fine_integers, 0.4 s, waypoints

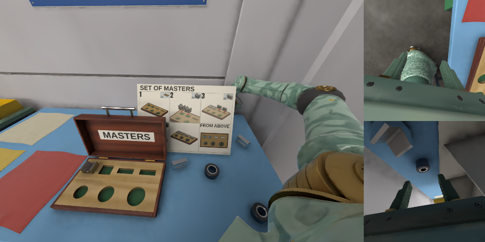R 553 -530 885, 45 49 -75, -73 69 2, 56. L 405 290 909, 1 -1 -100, 51 -86 1, 70. Base. Head -38 38. Camera 189 -53 1261, 62 -48 -62, -62 -79 0
55317,-52966,88494,-9644,22546,3875,5566,40500,28964,90865,30171,8309,154,6954,0,0,0,-6632,6637

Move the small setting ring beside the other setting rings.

58376,-49986,82895,-9663,22526,3800,5566,40516,28962,90855,30171,8310,151,6954,-4,-2,-1,-6627,6637
